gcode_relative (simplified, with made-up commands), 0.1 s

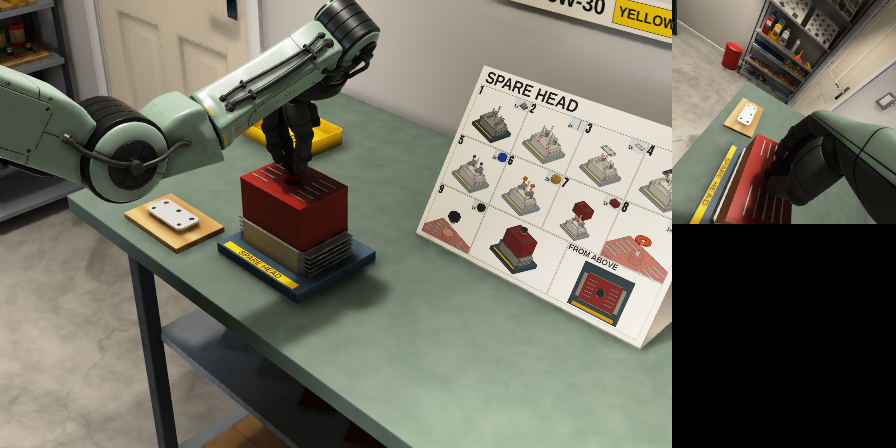R 729 166 186, 0 0 -100, 8 100 0, 29, tips 22 31 149, 31 79 150, 9 80 150, -14 52 68. Base. Camera 111 -810 785, 49 69 -53, 81 -58 0

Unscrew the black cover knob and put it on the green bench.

G91 G1 X0.0 Y0.0 Z0.0 A0.0 B0.0 C0.0 S29.3
M100 (thumb) 0.1 -1.3 0.4
M100 (index) 0.2 1.5 0.2
